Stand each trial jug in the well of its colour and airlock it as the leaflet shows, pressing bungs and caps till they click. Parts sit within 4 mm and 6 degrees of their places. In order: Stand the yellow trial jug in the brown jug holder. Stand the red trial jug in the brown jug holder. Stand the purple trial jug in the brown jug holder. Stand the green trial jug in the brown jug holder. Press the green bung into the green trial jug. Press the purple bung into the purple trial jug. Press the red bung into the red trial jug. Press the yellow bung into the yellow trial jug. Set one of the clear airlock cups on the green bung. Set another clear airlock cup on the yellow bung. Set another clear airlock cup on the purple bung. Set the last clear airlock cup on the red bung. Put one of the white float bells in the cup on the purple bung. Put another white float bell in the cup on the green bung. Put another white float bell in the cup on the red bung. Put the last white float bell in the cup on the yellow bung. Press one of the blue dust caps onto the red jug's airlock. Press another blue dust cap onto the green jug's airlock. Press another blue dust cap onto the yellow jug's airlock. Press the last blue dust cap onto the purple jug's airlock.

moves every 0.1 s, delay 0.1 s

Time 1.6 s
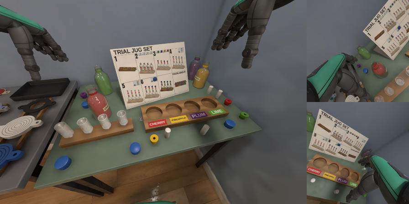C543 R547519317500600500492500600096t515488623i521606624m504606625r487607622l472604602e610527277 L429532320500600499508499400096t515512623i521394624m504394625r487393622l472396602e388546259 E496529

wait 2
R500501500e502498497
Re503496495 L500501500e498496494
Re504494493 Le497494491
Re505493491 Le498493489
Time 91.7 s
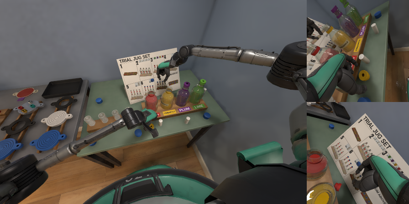C551 R516603380498600495417501555008t515530624i516564625m507543574r490540566l478540559e592533309 L499633318500600500441500419043t515493625i515414625m507456574r490460566l479461559e412586253 E486548

R509542502497483501500
R506543498497483502500
R503541496497484501500
R501532495498489500500e481517504
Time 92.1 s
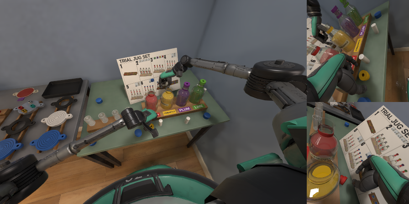C551 R519621380497599490406501533008t515530624i516564625m507543574r490540566l478540559e585546311 L499633318500600500441500419043t515493625i515414625m507456574r490460566l479461559e412586253 E486548

R500520496
R501509498
hold
hold
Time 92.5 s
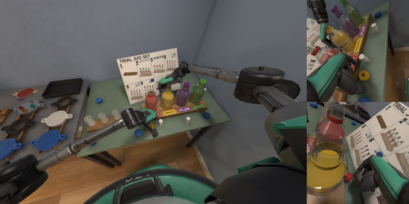C551 R520629379498599488404501526008t515530624i516564625m507543574r490540566l478540559e580552312 L499633318500600500441500419043t515493625i515414625m507456574r490460566l479461559e412586253 E486548

hold
R500500500t500497500i499503500
R499502499499500501500t500491500i499509500
R499504499t500490500i500509500
R499505499498500501500t500493500
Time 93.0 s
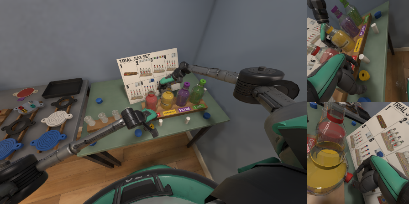C551 R520630379497599488404501527020t515523624i515571625m507543574r490540566l478540559e579552312 L499633318500600500441500419043t515493625i515414625m507456574r490460566l479461559e412586253 E486548

R499505498498500501500i500503500
R499506498498500501500
R499505499498500502500
R499505499
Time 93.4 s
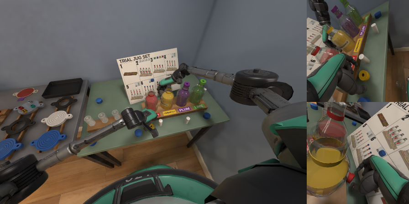C551 R519632378496599485404500526024t515520624i515574625m507543574r490540566l478540559e578554312 L499633318500600500441500419043t515493625i515414625m507456574r490460566l479461559e412586253 E486548

R499505499498500501500
R500506499
R500505499
R500505499
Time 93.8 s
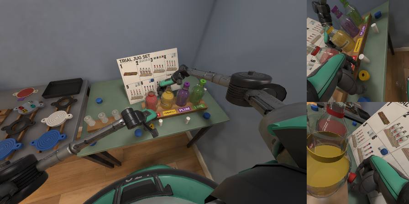C551 R519635378494598483404499527024t515520624i515574625m507543574r490540566l478540559e575556312 L499633318500600500441500419043t515493625i515414625m507456574r490460566l479461559e412586253 E486548

R500505499
R500506499
R500505499
R500505499
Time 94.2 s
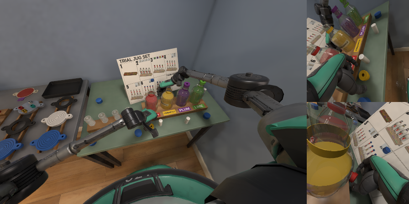C551 R519637378494598483404499527024t515520624i515574625m507543574r490540566l478540559e574557312 L499633318500600500441500419043t515493625i515414625m507456574r490460566l479461559e412586253 E486548

R501505499
R501505499
R500503499
hold
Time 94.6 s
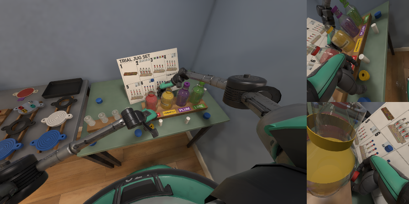C551 R519639377494598483404499527024t515520624i515574625m507543574r490540566l478540559e574559312 L499633318500600500441500419043t515493625i515414625m507456574r490460566l479461559e412586253 E486548

hold
Rt500502500i500499500
Rt500506500i500494500
R501499501i500490500
Rt500505500i500495500
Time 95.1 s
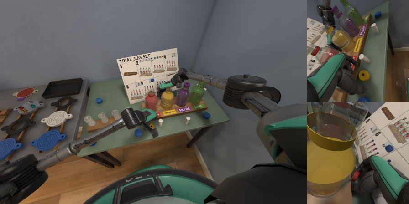C551 R519639377494598483404499527021t515522624i515572625m507543574r490540566l478540559e574559312 L499633318500600500441500419043t515493625i515414625m507456574r490460566l479461559e412586253 E486548

Rt501508498i501493498
Rt502522494i503481494m500500498r500500497l501500498
Rt504533488i505469488m500500497
Rt504534487i505468487m500500497r500500497l501500497
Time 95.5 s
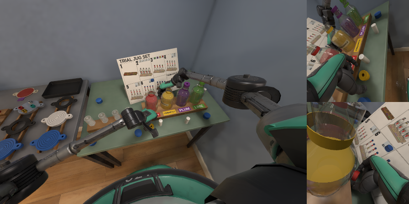C551 R519639377494598483404499527016t515525624i515569625m507543573r490540565l479539559e574559312 L499633318500600500441500419043t515493625i515414625m507456574r490460566l479461559e412586253 E486548

Rt504532487i505468486m500500497r500500497
Rm500500497l500500498
Ri504467486m500500497r500500497l500500498
R500497499m500500497l500500498
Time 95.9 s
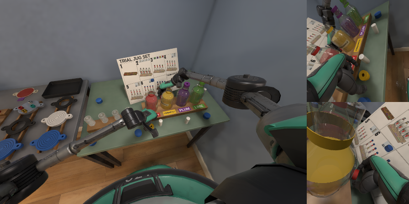C551 R519639377494598483404499527012t514529623i517567625m507543569r490540561l479540556e574559312 L499633318500600500441500419043t515493625i515414625m507456574r490460566l479461559e412586253 E486548

R500493500m500500497r500501497l500501498
R500486501
R500479503t506530488m500500497r500501498l500501498
R499472505e507484503
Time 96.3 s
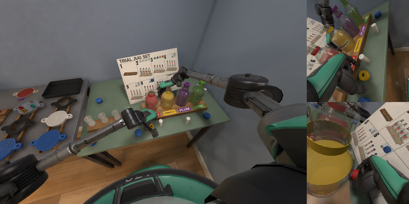C551 R519636378494598483404499527011t513529623i518567625m507543565r490541558l479541553e575557312 L499633318500600500441500419043t515493625i515414625m507456574r490460566l479461559e412586253 E486548

R498467505e507481504
R498464506t507531488i503467485m500502499r499501499l500501499
R498464505
R500474504
